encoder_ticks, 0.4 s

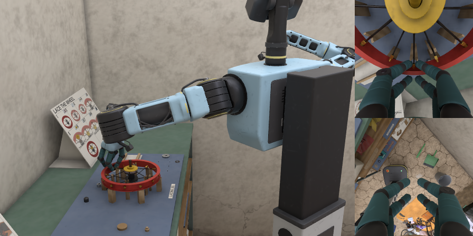R joints 112 88 -85 127 -72 111 -48, 332 -340 333, 0 0 -100, 1 -100 0, 13, tips 19 -14 131, 19 15 131, -19 15 131, -19 -14 131. L joints 64 61 -77 94 -114 73 144, 532 344 90, 22 8 -97, -33 94 0, 4, tips 18 10 131, 19 -10 131, -19 -11 131, -19 10 131. Torso joints 754. Base. Camera -688 904 683, 77 -56 -30, -59 -81 -2
3325,3051,1079,3494,1226,3308,1501,13,19,-14,131,19,15,131,-19,15,131,-19,-14,131,2773,2744,1175,3116,747,2874,3688,4,18,10,131,19,-10,131,-19,-11,131,-19,10,131,754,0,0,2048

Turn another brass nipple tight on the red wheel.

3325,3051,1079,3494,1225,3308,1501,13,19,-14,131,19,14,131,-19,14,130,-19,-14,131,2773,2744,1175,3116,746,2874,3688,0,18,6,130,19,-5,130,-19,-4,130,-19,4,130,754,0,0,2048
